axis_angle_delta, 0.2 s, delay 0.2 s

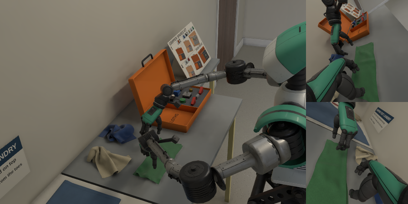R 626 -37 873, 0 0 -100, 47 88 0, 51, tips 15 14 124, 23 80 125, 6 81 125, -10 40 66, -22 39 59. L 545 122 867, 0 0 -100, -47 88 0, 52, tips 15 -13 124, 24 -80 125, 7 -80 125, -10 -40 66, -21 -39 60. Base. Camera 9 1129 1838, 39 -76 -51, -90 -42 -6

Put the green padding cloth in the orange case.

right position: -1.2 1.9 0.0; rotation: 0.00 0.00 1.00 16.4; gripper: 5.1; thumb: 0.0 0.0 0.0; index: 0.0 0.0 0.0; middle: 0.0 0.0 0.0; ring: 0.0 0.0 0.0; little: 0.0 0.0 0.0
left position: -1.8 -1.7 0.0; rotation: 0.00 0.02 -1.00 16.6; gripper: 5.2; thumb: 0.0 0.0 0.0; index: 0.0 0.0 0.0; middle: 0.0 0.0 0.0; ring: 0.0 0.0 0.0; little: 0.0 0.0 0.0
base: 0.0 0.0 0.0
